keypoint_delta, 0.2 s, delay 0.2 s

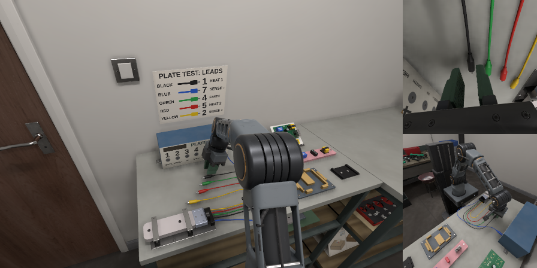R 36 537 540, -22 97 -9, 35 -1 -94, 22. Base. Camera 586, 0 56 83, 100 0 0

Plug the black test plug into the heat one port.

R502530495502500506495500503 B500500500
